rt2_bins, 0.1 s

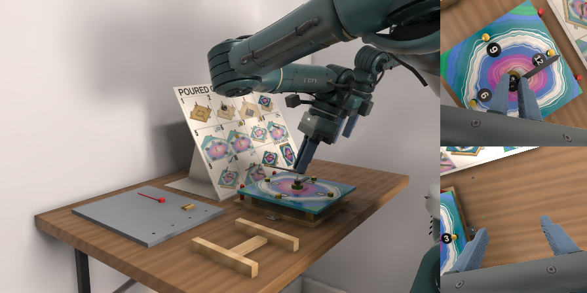R 366 -229 133, 32 0 -95, 6 -100 2, 76. L 348 -12 96, 23 27 -94, 75 -66 -1, 14. Base. Camera -147 773 354, 67 -71 -23, -72 -69 0

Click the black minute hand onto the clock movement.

0 128 128 128 128 128 128 79 129 129 128 127 127 128 255 128 128 128
